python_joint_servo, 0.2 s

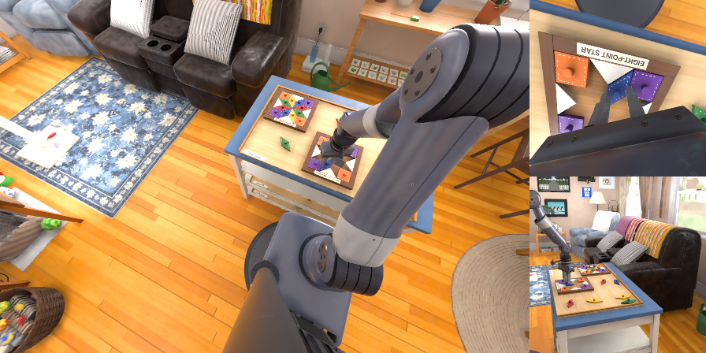R joints -14 38 104 0 38 -17, 431 90 43, -1 0 -100, -50 86 0, 31. Torso joints 471. Base. Head 25 66. Camera -5 179 693, 37 17 -91, 42 -91 0
arm.servo_j([-0.236, 0.663, 1.823, 0.000, 0.660, -0.290])
arm.gripper.move(0.031)
torso.move(0.471)
base.move(0.000, 0.000, 0.000)
head.move(0.435, 1.152)

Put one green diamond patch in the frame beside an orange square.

arm.servo_j([-0.253, 0.627, 1.808, -0.001, 0.712, -0.238])
head.move(0.433, 1.150)
